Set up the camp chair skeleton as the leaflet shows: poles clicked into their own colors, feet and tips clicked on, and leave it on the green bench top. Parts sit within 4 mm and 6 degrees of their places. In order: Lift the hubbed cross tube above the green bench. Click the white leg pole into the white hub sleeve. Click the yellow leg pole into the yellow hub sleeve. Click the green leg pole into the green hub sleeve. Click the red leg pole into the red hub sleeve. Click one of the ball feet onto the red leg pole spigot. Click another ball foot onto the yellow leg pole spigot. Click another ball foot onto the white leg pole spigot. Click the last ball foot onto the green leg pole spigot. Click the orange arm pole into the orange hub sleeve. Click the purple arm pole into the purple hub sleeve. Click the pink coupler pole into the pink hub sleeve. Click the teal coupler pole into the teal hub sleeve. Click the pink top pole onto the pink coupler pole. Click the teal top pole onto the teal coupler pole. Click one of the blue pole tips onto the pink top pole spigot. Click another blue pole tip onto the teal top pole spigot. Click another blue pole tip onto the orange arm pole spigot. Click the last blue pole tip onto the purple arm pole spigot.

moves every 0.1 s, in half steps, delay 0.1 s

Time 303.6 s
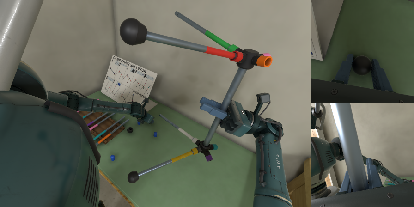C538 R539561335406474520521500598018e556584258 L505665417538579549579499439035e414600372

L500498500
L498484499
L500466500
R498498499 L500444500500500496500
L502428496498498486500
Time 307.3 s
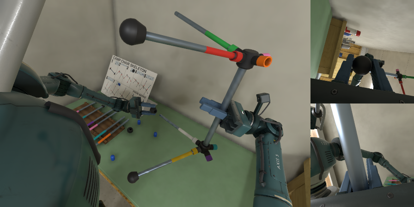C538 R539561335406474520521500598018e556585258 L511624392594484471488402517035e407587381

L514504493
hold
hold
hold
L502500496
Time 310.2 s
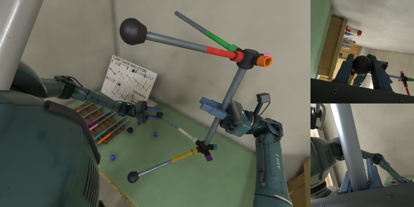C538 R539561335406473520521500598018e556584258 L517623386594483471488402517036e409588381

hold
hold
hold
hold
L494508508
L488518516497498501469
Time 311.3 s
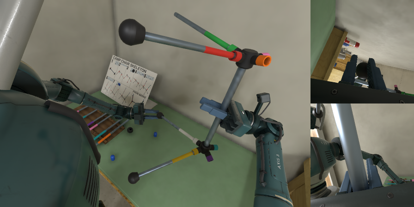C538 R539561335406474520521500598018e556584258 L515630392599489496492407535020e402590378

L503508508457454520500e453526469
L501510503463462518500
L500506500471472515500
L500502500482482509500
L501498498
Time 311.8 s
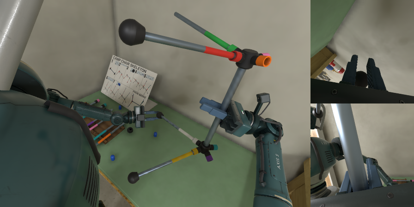C538 R539561334406474520521500598018e556584258 L515631394596507527490419558020e393600368

L504494495
L507490490
L509486486
L510484485
L509486486496500503500
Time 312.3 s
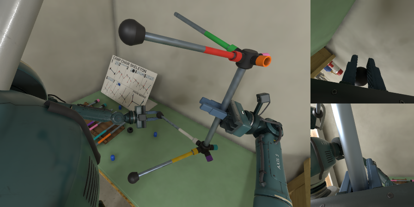C538 R539561334406474520521500598018e556584258 L517629392596508528489419558020e393602365

L510486485496502505500
L511482481493504510500
L514480480489506515500
L515478478485508517500
L514478476486508515500
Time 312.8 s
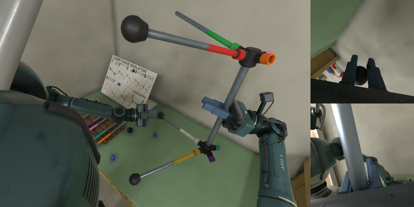C538 R540560334406475521522501598018e557583257 L518627389594522526500424565020e394592375

L515478474489508510500
L515478474490508506500
hold
hold
hold
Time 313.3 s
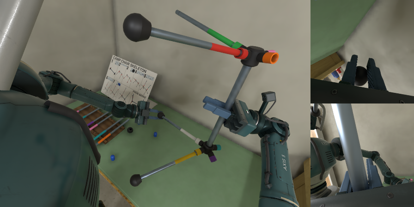C538 R541559333406475521522500598018e557583256 L517627388592532523508427568020e396583381

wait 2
L516476481500506491500
L518476480502504486500
L520474481507502481500
L520472481509500476500
L520472481510500474500
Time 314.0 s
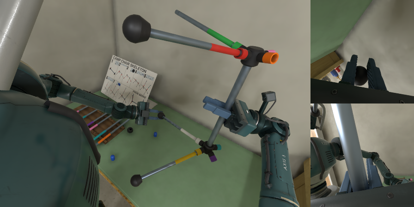C538 R541559333405476521522500598018e557583256 L518626388593525526503424565021e395590377

L519472478509502476500
L518472480510502478500
L518472480509502482500
hold
hold
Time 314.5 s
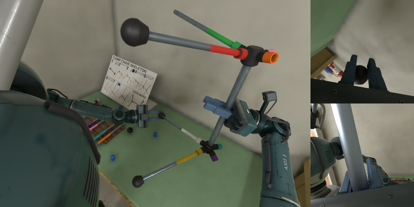C538 R541559333405476521522499597018e557583256 L518626388595511530491419558022e394599369

hold
hold
L514478485499504493506
L511484490
L505494498
L498504508
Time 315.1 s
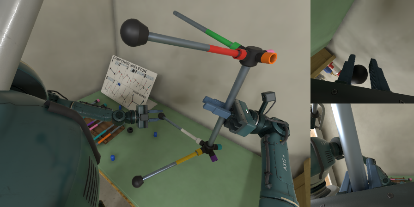C538 R540560334406475522522500597018e557583256 L518626389595510529491419558028e394600368

L494512513
L490516517
L488516516
L489512510
L486504502
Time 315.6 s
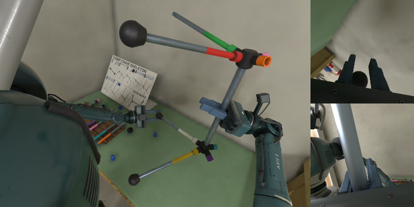C538 R539561335406474520521500598018e556584258 L516630392596508528490420559028e393602366

L475500497501500498528
L455498487506504501500
L439496480514510502500
L432492476529520505500
L431494474545530508500
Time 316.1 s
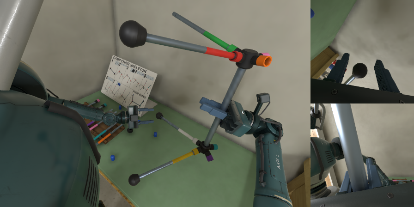C538 R539561334406474520521500598018e556584258 L503629389597507521495413550056e383592369

L431494472557538510500
R500500500 L429496473564544510500
R499512502500504500500 L430498484566544511500
R497528505502510501500 L433502501563542512500
R498550508502516501500 L436506518563542512500
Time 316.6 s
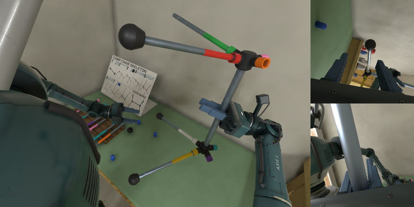C538 R539564335406474523524500597018e555586256 L485628384599514490513401495056e375572376

R499566511502520501500 L436508532563542512500
R498576513500524500500 L438510537561542511500
R499574511500524500500 L437510539561544511500
R500558509500518500500 L435512538561544511500
R499538506502512501500 L435514538563542512500
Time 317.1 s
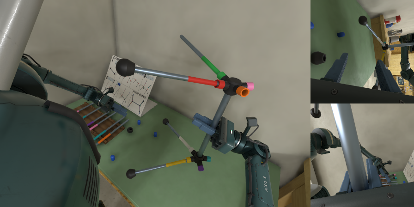C538 R539581338412474540541499591018e552594250 L470631392589533468510418443056e374564377

R498518504 L447522532566542511500
L464530525567544512500
L492544512565544513500
L517556497561540511500
L530560488559538510500
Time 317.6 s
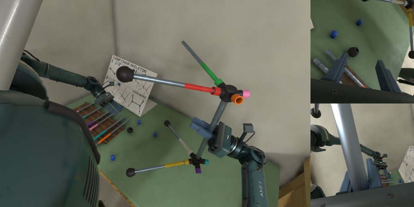C538 R539585338413474543545498589018e551597249 L461641398568565466482470406056e375563379

L532556489555536511500
L527542491542528509500
L518528495528518507500
L507514499514510502500
L503504499
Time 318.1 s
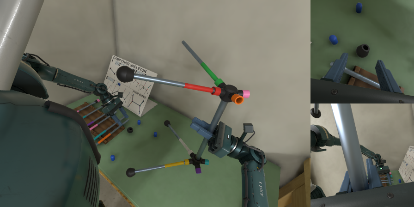C538 R539585338413474543545498589018e551597249 L467651396557579476462500408056e380567381

L500500500500500500500
hold
L501502498
L507510494e509502504
L514524489e515510505
L527538486e528524507
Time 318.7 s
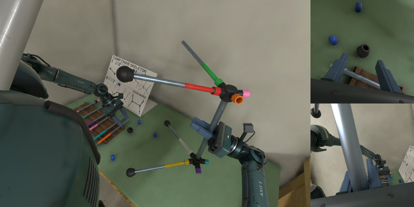C538 R539585338413474543545498589018e551597249 L468653395557579476461500408056e382568381

L533552482499498502500
L535548483
L526540488
L517526493
L509516495502500501460
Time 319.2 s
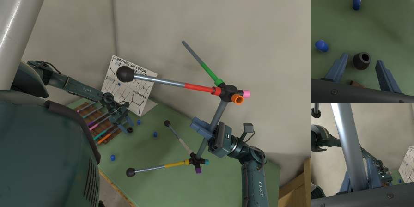C538 R539585338413474543545498589018e551596249 L476664392557579476462499407056e390575382

L505506498502500501460
L503500499500500500460
L500500500500500500460
L498500499500500500464
hold
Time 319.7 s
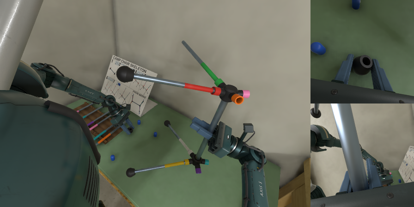C538 R539585338413474543545498589018e551596249 L477665391556579476462500407034e390576382

L500498500
L500486500
L500468500
L504444502502500496500
L511424501507500490500
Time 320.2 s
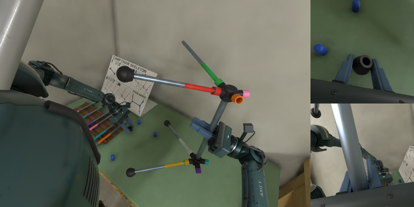C538 R539585338413474543545498589018e551596249 L477659391557579477462500407034e388572383

L524412505518500480500
L542406509528502469500
L559400510537502455500
L566396511545502448500
L559398510545500448500
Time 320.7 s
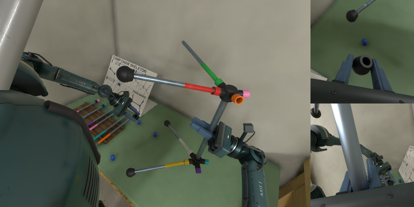C538 R539585338413474543545498589018e551596249 L489634394579561496467537413034e380565381

L554402508540498453500
L550402506539494454500e494522490
L547394503542490454500e495524491
L545388504543488452500
L543384503543486452500
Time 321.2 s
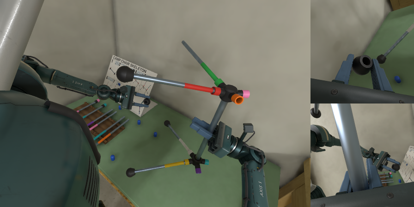C538 R539585338413474543545498589018e551597249 L502606396597519517497575434034e379570379

L539378501541482451500
L534370498542476449500
L528364498540470448500
L524362496536466446500
L516366494531462448500e574552502
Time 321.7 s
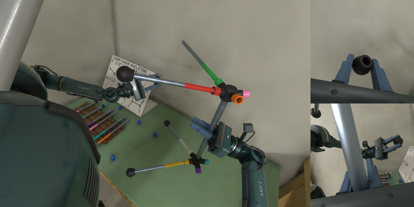C538 R539585338413474543545498589018e551597249 L511572396586465536546583470034e389581380

L508374493527458453500
L500378491521458455500
L494386490516458457500
L492404489512462461500
L494428490507472470500
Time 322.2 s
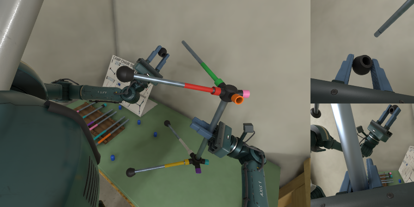C538 R539585338413474543545498589018e551597249 L511541394547429552580559509034e413593378

L496458494506484483500
L499482497
L498496499501498498500
hold
hold
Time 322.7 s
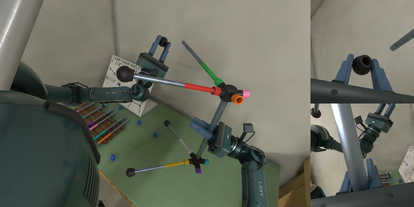C538 R539585338413474543545498589018e551597249 L511535393537424554583552517034e419594377

L513496506
L526492515
L543488525
L553486532500498500500
L553488528
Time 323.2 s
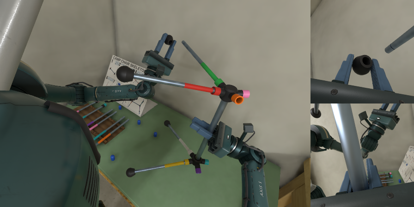C538 R539585338413474543545498589018e551597249 L519533398536424554584552517034e427593377

L547492518500498500500e546484502
L531496504e531490499
L515498496
L505500494
hold
